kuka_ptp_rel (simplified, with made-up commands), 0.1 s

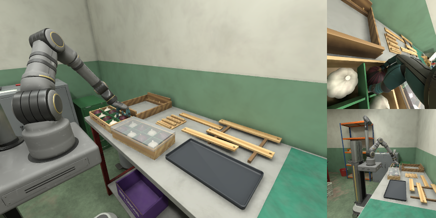R joints -64 39 -27 110 -31 36 112, 430 196 806, -3 4 -100, 73 -69 -5, 35, tips 13 6 105, 13 68 106, 5 37 56. Torso joints 522. Base. Camera 43 -596 1204, 62 69 -38, 73 -68 -4

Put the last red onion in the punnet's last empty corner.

GRIP(19.5)
